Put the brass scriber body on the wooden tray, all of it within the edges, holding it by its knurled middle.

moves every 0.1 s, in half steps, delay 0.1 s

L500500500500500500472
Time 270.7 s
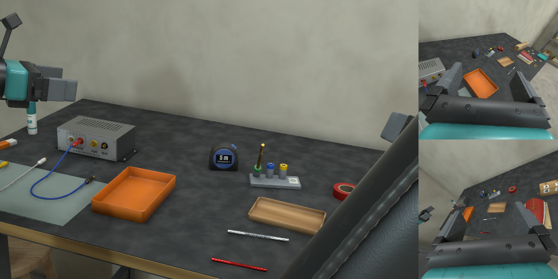C522 R577561412490518598593537503094 L438569482587516547548496413094

L506500501506502505500
L513502505517504513500
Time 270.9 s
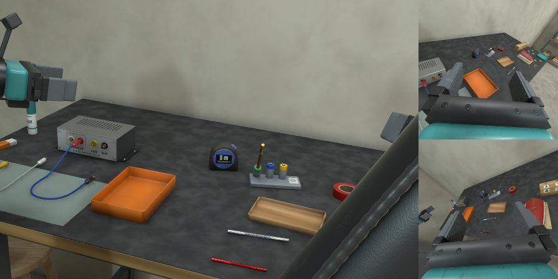C522 R577561413490518598593537503094 L438569482587516547548497412086

L523504511527506520500
L532506514536510526500
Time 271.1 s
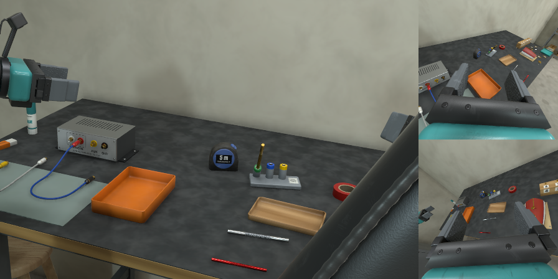C522 R577561413490518598593537503094 L440569483586518547547507412068

L539508516542512531500
L544510520547514535500
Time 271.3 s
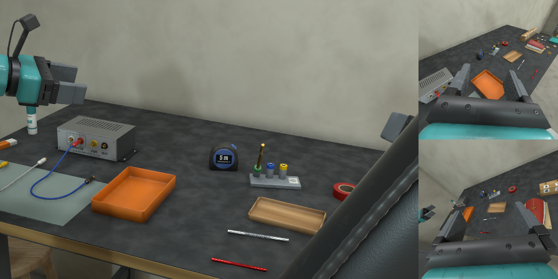C522 R577561412490518598593537503094 L443569484586520546543520412066

L548510519548516537500
L551510520551518537500
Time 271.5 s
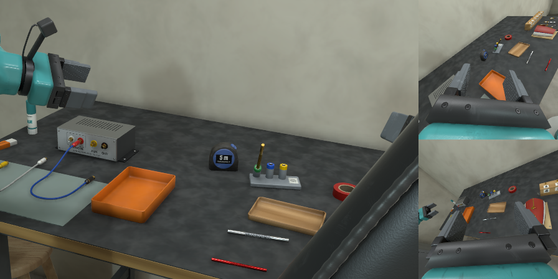C522 R577561413490518598593537502094 L449571487586524545531546417066

L551512520550518535500
L554514523548520537500
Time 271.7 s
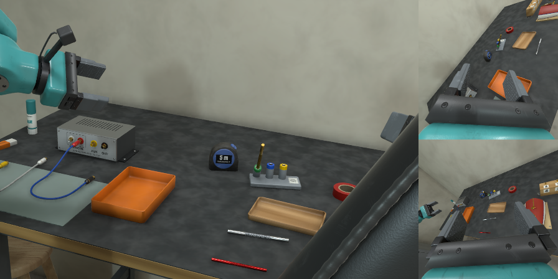C522 R577561412490518598593537502094 L453572489585527545522560423066

L554514523548522537500
L554516523550522535500
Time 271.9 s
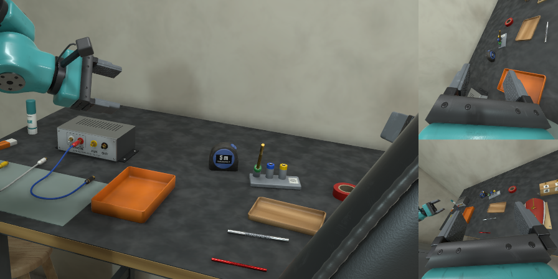C522 R577561412490518598593537502094 L459573491585531544506576435066

L554518523550522535500
L555518522549524534500
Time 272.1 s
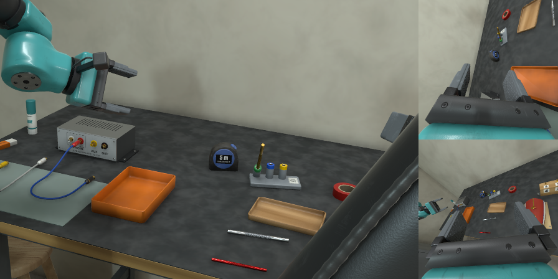C522 R577561413490518598593537502094 L466576495584535543486588455066

L555518522547526535500
L554520523547526535500
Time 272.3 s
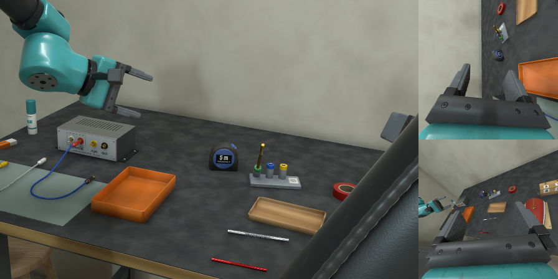C522 R577561413490518598593537502094 L471577496583537542474592469066

L556520524549528534500
L556522524548530532500
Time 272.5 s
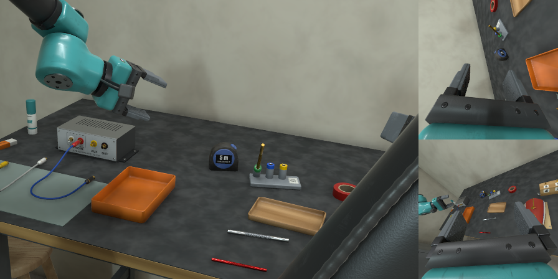C522 R577561413490518598593537502094 L478580500581542540457590494066

L555522522546530533500
L554524523546530533500
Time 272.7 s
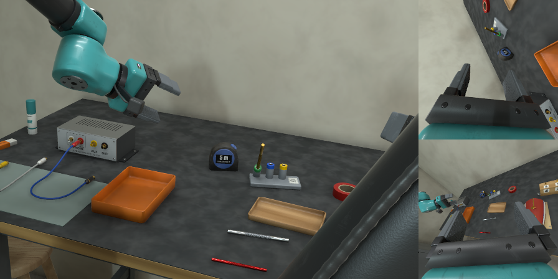C522 R577561413490518598593537502094 L485582503580545539446583516066

L552524522545532532500
L552526522545532532500
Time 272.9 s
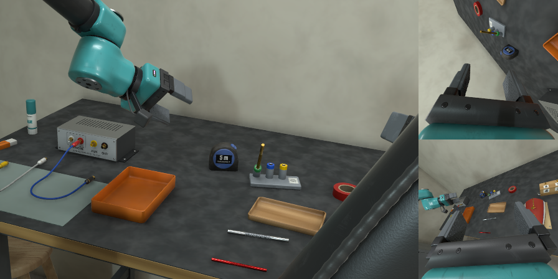C522 R577561413490518598593537502094 L490585505579549537439571536066

L552526522547534531500
L550528521544534530500
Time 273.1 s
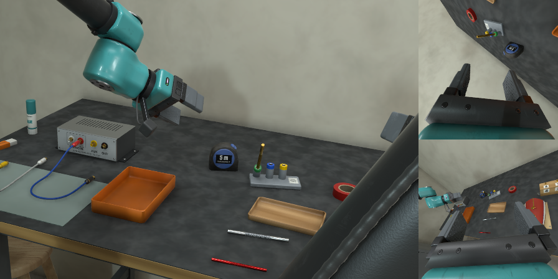C522 R577561413490518598593537502094 L496588508578552536437555555066

L548526519543534529500
L547528518544536530500
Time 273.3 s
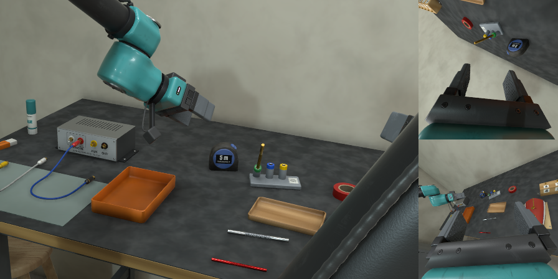C522 R577561413490518598593537502094 L500590509577554535440542568066

L544530517544538530500
L544530517543540529500
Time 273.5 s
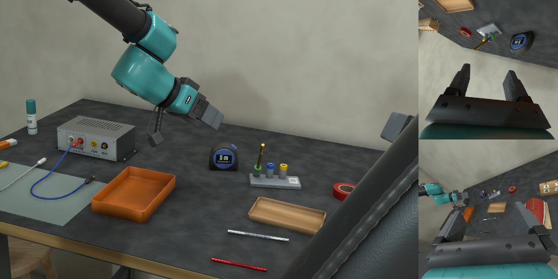C522 R577561412490518598593537502094 L507594512574558533449518584066

L542530517543540529500
L539532516541540527500
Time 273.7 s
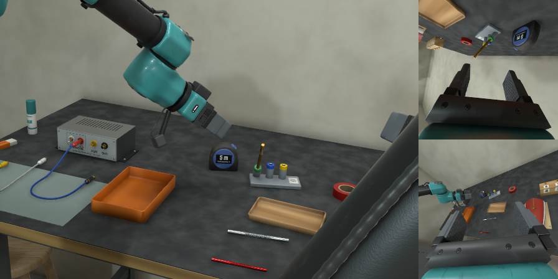C522 R577561412490518598593537502094 L512597514573561531462499592066

L537532513541542527500
L534532513539542526500
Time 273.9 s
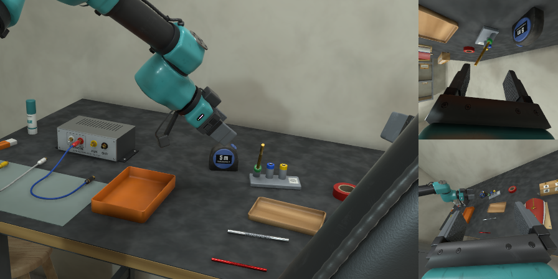C522 R577561413490518598593537502094 L516601516571564529478481596066

L530530511536540523500
L525528507532536521500
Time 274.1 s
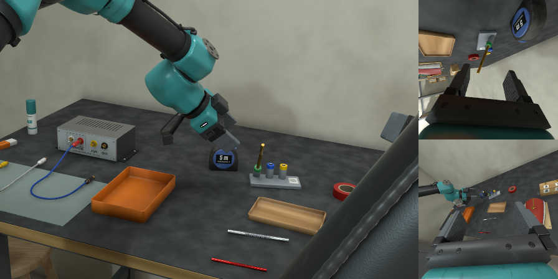C522 R577561413490518598593537502094 L519604517569567527496465594066

L518524504527530517500
L511518505519522513500
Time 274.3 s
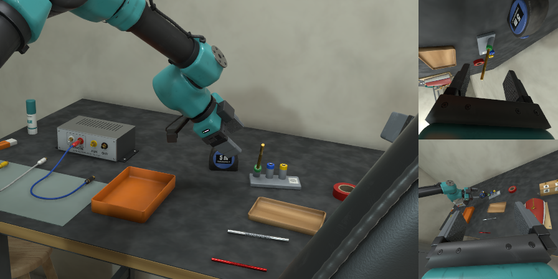C522 R577561412490518598593537502094 L522607518567569526512455588066

L505512504510514507500
L503504500504506502500
